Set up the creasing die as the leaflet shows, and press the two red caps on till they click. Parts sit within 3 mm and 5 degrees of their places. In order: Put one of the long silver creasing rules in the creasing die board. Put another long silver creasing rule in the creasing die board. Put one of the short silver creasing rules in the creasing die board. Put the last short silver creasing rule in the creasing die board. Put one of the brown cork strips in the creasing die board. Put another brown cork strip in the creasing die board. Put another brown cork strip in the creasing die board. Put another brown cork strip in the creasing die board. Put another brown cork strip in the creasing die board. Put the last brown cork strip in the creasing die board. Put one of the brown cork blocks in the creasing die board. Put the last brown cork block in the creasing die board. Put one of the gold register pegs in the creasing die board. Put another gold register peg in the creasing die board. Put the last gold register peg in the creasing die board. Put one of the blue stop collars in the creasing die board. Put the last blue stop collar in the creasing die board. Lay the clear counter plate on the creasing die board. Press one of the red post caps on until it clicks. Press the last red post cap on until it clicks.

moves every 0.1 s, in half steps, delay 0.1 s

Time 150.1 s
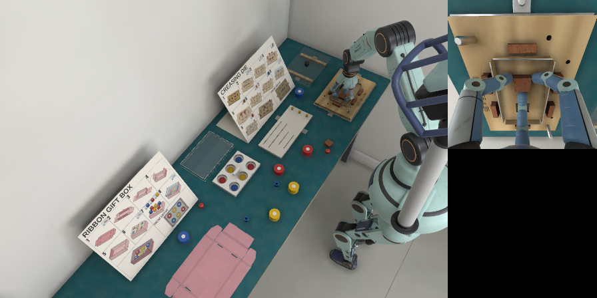C557 R616854549500600500461500592037t500472646i524514646m480512646e625722497

R498466495t500497501i503502501m494504501
R494458481500502500500t500496501m494504501
R487460464500504500500
R475474435500504500500m497501500
R464490409500506500500
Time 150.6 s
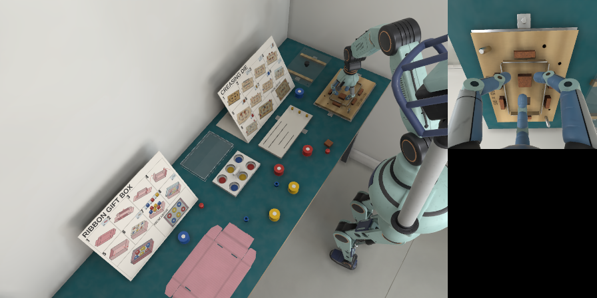C557 R613845541500600500463500593046t500469647i527515647m473516647e624713488

R458498395500508500500
R457500388497508501500
R456500385497508501500
R454500384498508499500
R455500382500508500500
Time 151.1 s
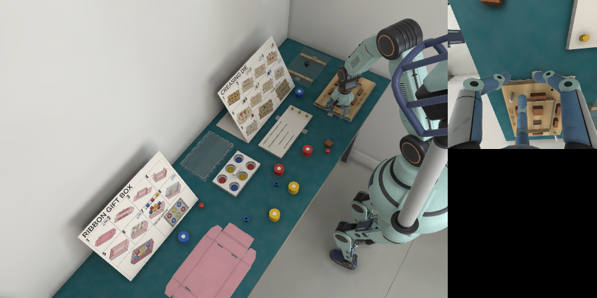C557 R601844510501600501471500596047t500469647i527515647m472516646e616704474

R457502388499506502500
R459504396497506501500
R466508413497506501500
R477512441497504501500
R486514466
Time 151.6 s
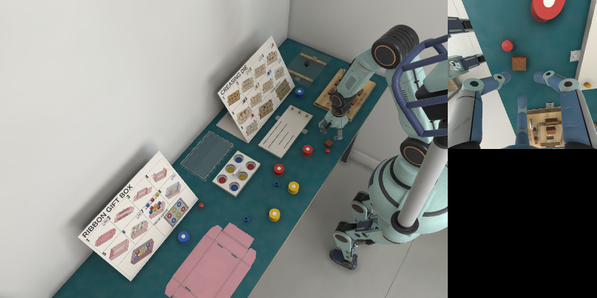C557 R592846485501600501476500597047t500469647i527515647m472516646e609701463

R493510487
R497506496
hold
R500500500
hold
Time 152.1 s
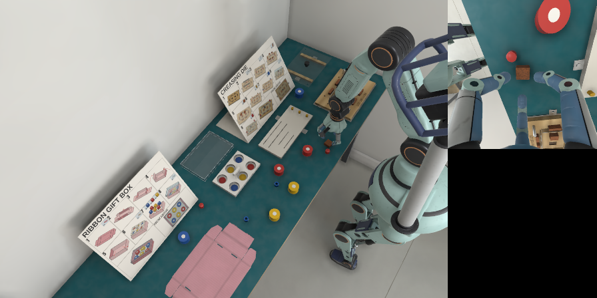C557 R591847484500600500476500597047t500469647i527515647m472516646e608702464

hold
R500502500
R500506500
R498520499
R498534499500498500500
R498542499
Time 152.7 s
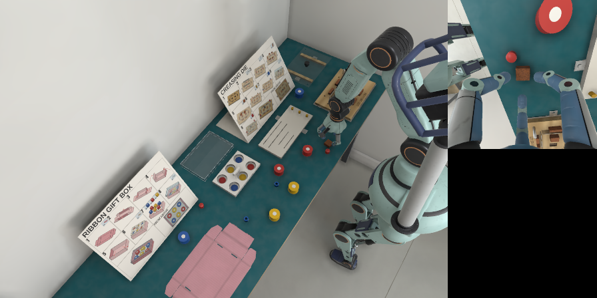C557 R591850484500600500476500597047t500469647i527515647m472516646e605705466

R499538502t500506500i495497500m505497500
R500526500t500512500i490494500m510494500
R500512500m510494500
Rt500503499i496498499m503498499
Rt500504497i494496496m504498497
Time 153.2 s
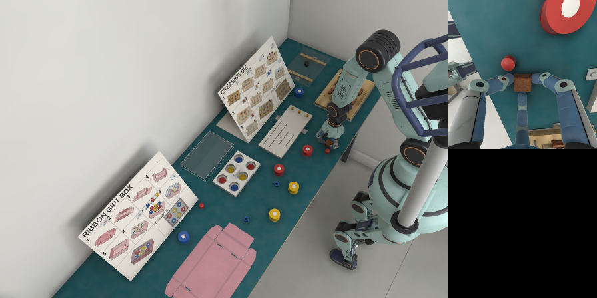C557 R591857483500600500475500597031t500476648i521513648m481511647e602709470

Rt500507496i490493494m506497496
Rm507496497
Rt500509497i492491496
Rt500507498i494492497m504498499
Rt500506498i495493498m502499500
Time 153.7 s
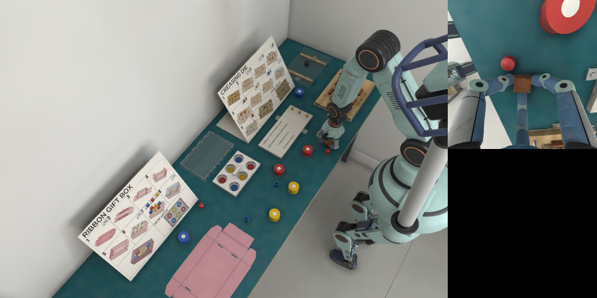C557 R591857484500600500475500597028t500477646i519513646m483509644e602709470

R500498500
R500494500m502499499
R501478503500498500500
R504462509500494500500
R515450528500482500500
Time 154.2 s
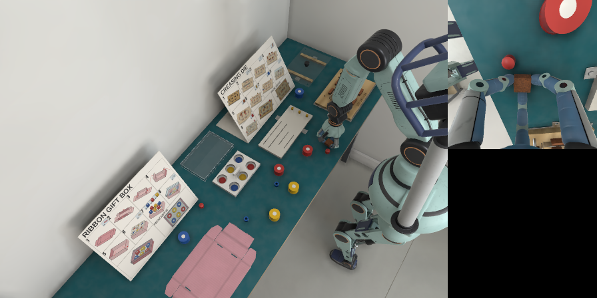C557 R591854484500600500474500597029t500476646i520513646m483510645e605706468

R524448553500468500500i495492497
R536462579500452500500
R543480599501440498500t500507497i493491496m503497498
R548492611501432498500t500508497i492491496m504497498
R549498613501430498500t500509497i491490495m505497498
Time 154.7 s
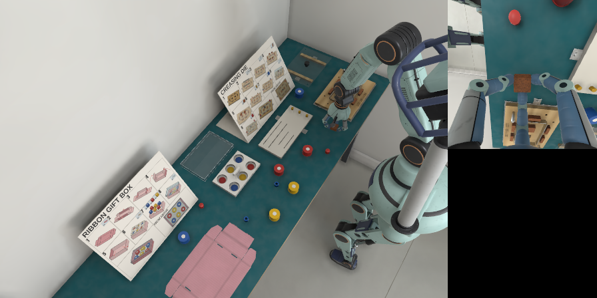C557 R599844503500600500437500578028t500476646i520512646m484510644e616703472

R551500614501430498500m504497498
R551500614501430498500
R551502614501428498500
R551502614503428499500
R551502614503428499500
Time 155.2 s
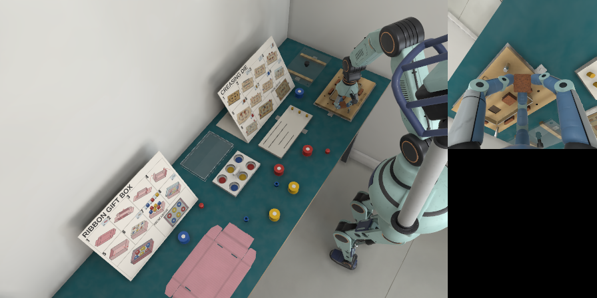C557 R613844534500600499403500522028t500476646i520512646m484509644e625711487

R548502611501432498500
R545508600501438498500
R538516587502446501500
R524522558502462501500
R515524532503478499500
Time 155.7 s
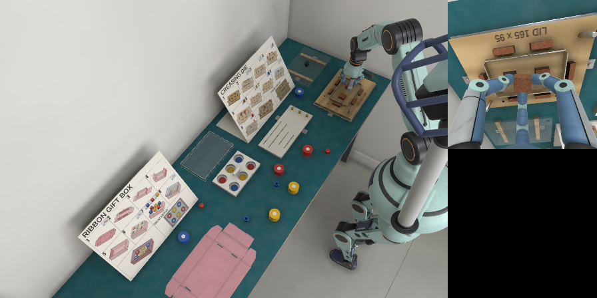C557 R625846561500600499406499466028t500476646i520512646m484509644e631724500

R504516513t500508497i494491496m501498499
R500508504t500506497i495492497m499499500
R500504500
R501502498500500500500t500507497
hold
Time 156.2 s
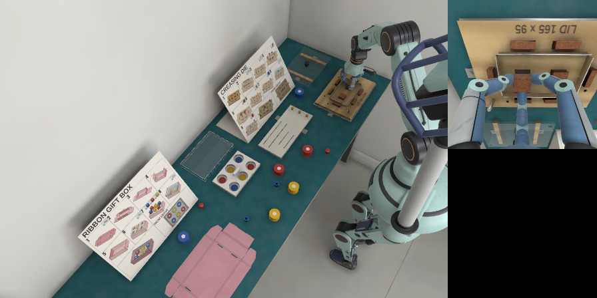C557 R626850564500600500408500461029t500476646i521512646m483509644e631726501

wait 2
R498502499
R498506499t500508498i494492497m502499500
R500508500t500508497
R500508500m502499499
R500510500t500508497i493491496
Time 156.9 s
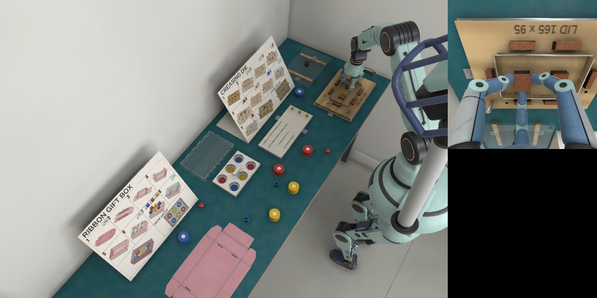C557 R626851564500600500408500461029t500476646i521512646m483509645e631727502

R498512499
R500512500
R500510500
R500510500
R500508500
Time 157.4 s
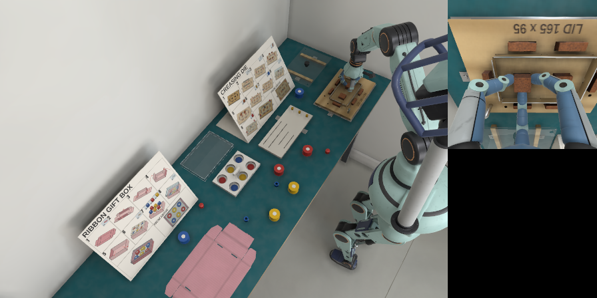C557 R626854563500600500408500461028t500476646i521512646m483509644e631729503

R500506500
R500504500m502498499
Ri492490496m503497499
Rt500509497
Rt500507498i494493497m502498499
R500502500t500502499i498497499m501500499
R500500500t500499500i501500500m499501500
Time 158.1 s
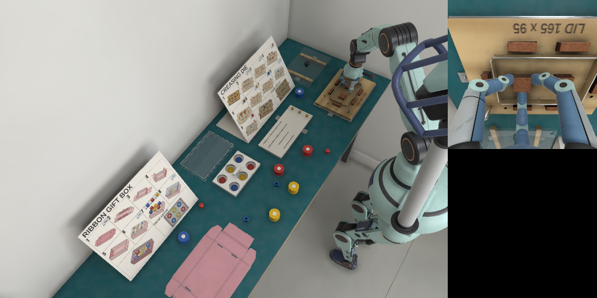C557 R626854563500600500408500461028t500476646i521512646m483509644e631729503

Rt500497500i503501500m497502500
Rt500497500i503502500m496502500
hold
Rt500498500i502501500
hold
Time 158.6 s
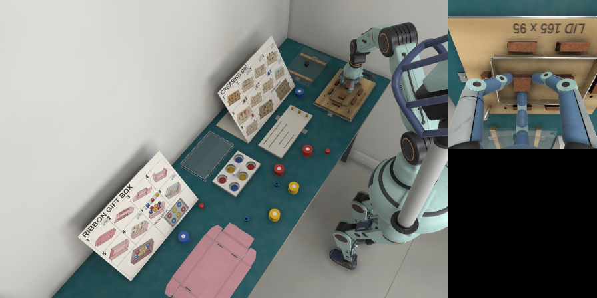C557 R626854563500600500408500461036t500472646i524514646m480511644e631729503

hold
R500498500
R500494500
R500482500m498501501
R496470498t500505500i496498500m500501502
R485462494500498500500i492496500
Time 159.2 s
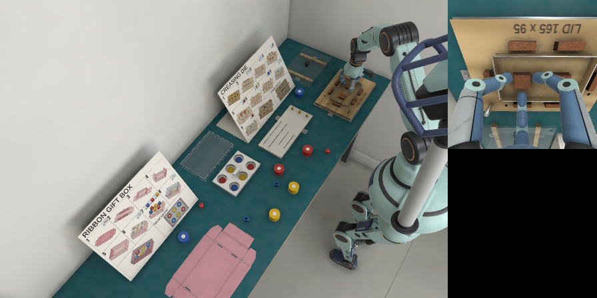C557 R626850563500600500408500461037t500473646i524514646m478512645e631726502

R470460489i497498500m502500501
R444472478500494500500t500505500i496498500m503498500
R422486468500492500500i497498500m503498500
R403496461498490499500t500504500m503498500
R393498458500490500500t500502499i497499499m503499499
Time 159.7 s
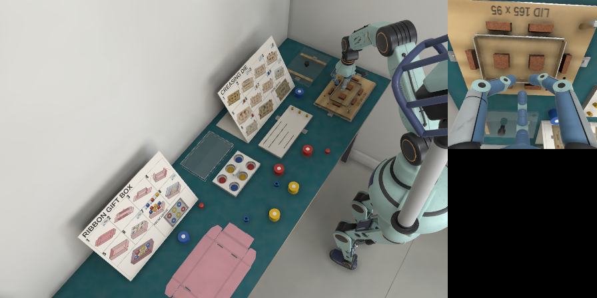C557 R609844557500600500411500455025t500480646i517510646m482511646e623721495

R389500454500490500500t500507497i492496496m508495496
R389500454499490502500t500501500i498499500m501499500
R388500455499488502500t500504499i495497498m504497498
R391500457499488502500t500506498i493496497m507496497
R391502455499490502500t500497501i504502502m498502502
